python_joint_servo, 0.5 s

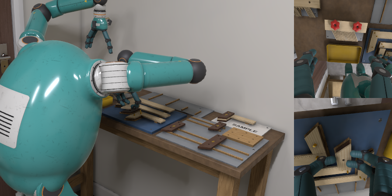R joints 100 53 -70 137 78 -91 20, 355 -71 30, 19 5 -98, 6 100 6, 26, tips 0 -24 130, 12 24 132, -12 14 128. L joints 122 74 -66 106 -65 106 -25, 439 198 237, 0 0 -100, 0 -100 0, 126, tips 0 75 145, 12 -74 147, -12 -74 147. Torso joints 419. Base. Camera -854 -1062 640, 76 56 -34, 61 -79 5
right.servo_j([1.750, 0.923, -1.219, 2.400, 1.363, -1.586, 0.349])
right.gripper.move(0.026)
right.move_thumb(0.000, -0.024, 0.130)
right.move_index(0.012, 0.024, 0.132)
right.move_middle(-0.012, 0.014, 0.128)
left.servo_j([2.128, 1.290, -1.147, 1.857, -1.138, 1.844, -0.439])
left.gripper.move(0.126)
left.move_thumb(0.000, 0.075, 0.145)
left.move_index(0.012, -0.074, 0.147)
left.move_middle(-0.012, -0.074, 0.147)
torso.move(0.419)
base.move(0.000, 0.000, 0.000)

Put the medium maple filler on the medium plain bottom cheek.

right.servo_j([1.743, 0.922, -1.226, 2.410, 1.338, -1.586, 0.359])
right.gripper.move(0.011)
right.move_thumb(0.000, -0.017, 0.127)
right.move_index(0.012, 0.011, 0.125)
